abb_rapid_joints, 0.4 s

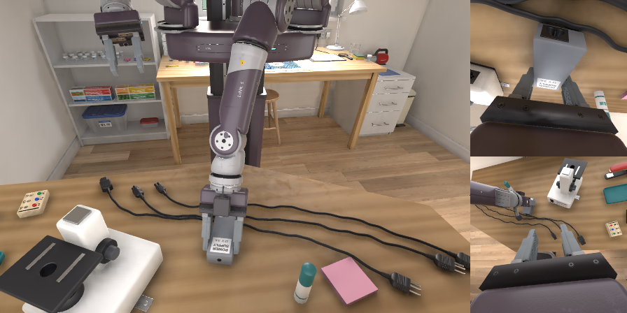R joints 53 -10 40 142 101 41 17, 300 -272 328, 65 19 -74, 22 -97 -6, 46. L joints -31 75 28 48 -79 10 98, 559 -65 30, 46 -8 -88, 16 99 0, 54. Torso joints 858. Camera 899 -55 496, -82 4 -57, 4 100 1
T_ROB_R: MoveAbsJ [53.5,-9.6,40.1,141.6,101.4,40.6,16.5], vmax, fine, tool0;
T_ROB_R: g_MoveTo 45.8;
T_ROB_L: MoveAbsJ [-30.7,75.5,28.0,48.1,-78.8,9.8,97.9], vmax, fine, tool0;
T_ROB_L: g_MoveTo 53.7;
Set_torso [857.8];

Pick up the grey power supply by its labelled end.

T_ROB_R: MoveAbsJ [53.5,-9.4,41.0,141.1,102.1,40.7,15.6], vmax, fine, tool0;
T_ROB_L: MoveAbsJ [-37.0,64.4,36.9,52.4,-71.4,21.7,115.4], vmax, fine, tool0;
T_ROB_L: g_MoveTo 43.3;
Set_torso [860.8];
